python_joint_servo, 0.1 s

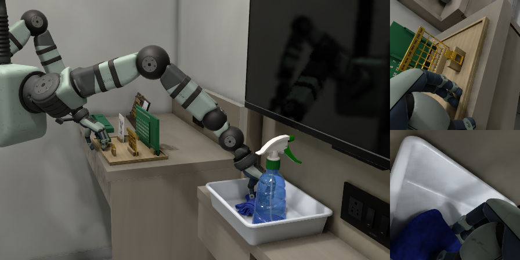R joints 138 54 -40 74 5 -6 5, 334 -742 -3, 0 3 -100, 32 -95 -2, 14, tips 12 13 105, 18 40 105, 2 40 106, -11 39 103. L joints 135 -11 22 123 -21 19 -50, 381 -55 19, 7 -6 -100, -36 93 -8, 29, tips 12 -21 104, 20 -66 107, 5 -58 106, -8 -34 55. Torso joints 614. Base. Camera -757 -1221 507, 81 53 -25, 55 -84 2
right.servo_j([2.402, 0.944, -0.698, 1.288, 0.094, -0.110, 0.095])
right.gripper.move(0.014)
right.move_thumb(0.012, 0.013, 0.105)
right.move_index(0.018, 0.040, 0.105)
right.move_middle(0.002, 0.040, 0.106)
right.move_ring(-0.011, 0.039, 0.103)
left.servo_j([2.358, -0.197, 0.387, 2.151, -0.371, 0.335, -0.872])
left.gripper.move(0.029)
left.move_thumb(0.012, -0.021, 0.104)
left.move_index(0.020, -0.066, 0.107)
left.move_middle(0.005, -0.058, 0.106)
left.move_ring(-0.008, -0.034, 0.055)
torso.move(0.614)
base.move(0.000, 0.000, 0.000)

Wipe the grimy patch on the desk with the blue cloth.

right.servo_j([2.397, 0.946, -0.695, 1.290, 0.094, -0.104, 0.096])
right.gripper.move(0.000)
right.move_thumb(0.015, 0.043, 0.098)
right.move_index(0.016, 0.027, 0.099)
right.move_middle(0.004, 0.032, 0.102)
right.move_ring(-0.010, 0.038, 0.102)
left.servo_j([2.370, -0.184, 0.378, 2.228, -0.379, 0.370, -0.909])
left.gripper.move(0.013)
left.move_index(0.020, -0.054, 0.105)
